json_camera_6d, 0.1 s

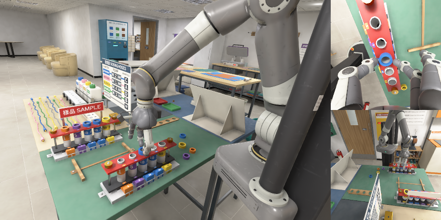R -89 146 699, -8 93 37, -40 -37 84, 40, tips 0 -34 175, 30 98 176, 0 30 178, -30 94 176. Base. Camera 1347, 8 -93 -37
{"arm": {"position": [-0.089, 0.146, 0.699], "rotation": [-0.913, 0.080, -0.399, -0.399, -0.370, 0.839], "gripper": 0.040, "thumb": [0.000, -0.034, 0.175], "index": [0.030, 0.098, 0.176], "middle": [0.000, 0.030, 0.178], "ring": [-0.030, 0.094, 0.176]}, "base": [0.000, 0.000, 0.000]}

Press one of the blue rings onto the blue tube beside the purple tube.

{"arm": {"position": [-0.075, 0.127, 0.705], "rotation": [-0.893, 0.098, -0.440, -0.443, -0.365, 0.819], "gripper": 0.050, "thumb": [0.000, -0.038, 0.175], "index": [0.030, 0.112, 0.167], "middle": [0.000, 0.036, 0.178], "ring": [-0.030, 0.111, 0.167]}, "base": [0.000, 0.000, 0.000]}
